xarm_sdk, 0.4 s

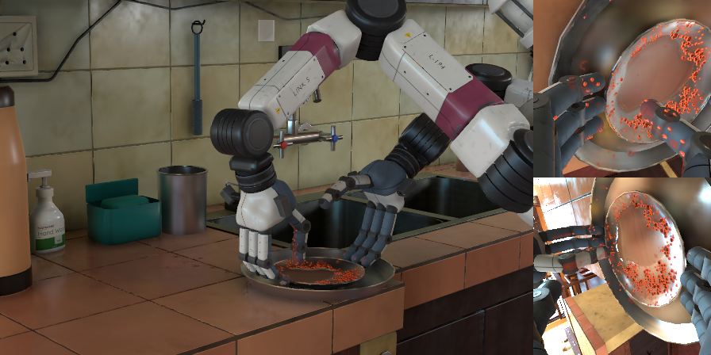R 419 331 242, 7 81 -58, -5 -58 -81, 110, tips 0 -66 145, 23 65 146, 0 62 147, -23 64 147. L 430 457 204, -3 -38 -93, -8 -92 38, 31, tips 0 26 144, 23 -24 146, 0 -22 146, -23 -24 147. Camera -530 1410 590, 71 -68 -18, -69 -73 1
right.set_servo_cartesian([418.9, 331.4, 242.5, -125.5, -0.1, -5.1])
right.set_gripper_position(740)
right.move_thumb(0.0, -65.7, 145.0)
right.move_index(23.0, 64.8, 146.2)
right.move_middle(0.0, 61.7, 147.2)
right.move_ring(-23.0, 63.8, 146.8)
left.set_servo_cartesian([429.9, 456.7, 203.6, 157.9, -0.1, -4.7])
left.set_gripper_position(209)
left.move_thumb(0.0, 26.3, 144.5)
left.move_index(23.0, -24.2, 146.3)
left.move_middle(0.0, -22.3, 146.1)
left.move_ring(-23.0, -24.4, 146.6)

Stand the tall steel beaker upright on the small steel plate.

right.set_servo_cartesian([418.1, 327.7, 266.3, -125.5, -0.1, -5.1])
right.set_gripper_position(754)
right.move_thumb(0.0, -66.0, 144.6)
right.move_index(23.0, 63.8, 146.2)
right.move_middle(0.0, 64.1, 146.4)
right.move_ring(-23.0, 63.2, 146.8)
left.set_servo_cartesian([429.9, 459.8, 227.5, 157.9, -0.1, -4.6])
left.set_gripper_position(219)
left.move_thumb(0.0, 25.9, 144.4)
left.move_index(23.0, -24.7, 146.4)
left.move_middle(0.0, -24.3, 146.9)
left.move_ring(-23.0, -24.3, 146.6)
